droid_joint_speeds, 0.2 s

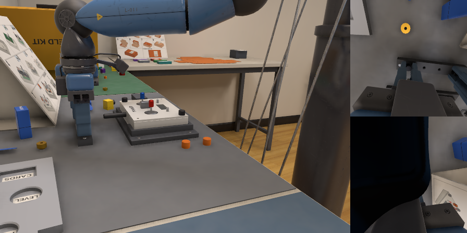R joints -15 31 54 0 -85 -79, 595 -78 29, 0 0 -100, 100 8 0, 14. L joints -19 31 54 0 -85 22, 582 41 29, 0 0 -100, 5 -100 0, 14. Torso joints 765. Base. Camera 543 634 238, -26 -92 -30, -96 26 3

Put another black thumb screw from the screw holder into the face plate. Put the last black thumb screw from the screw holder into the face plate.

[0.00, -0.08, 0.40, 0.00, -0.32, 0.00, 1.00, 0.00, -0.01, 0.02, 0.00, -0.01, 0.00, 1.00, 0.000, 0.000, 0.000, 0.00]
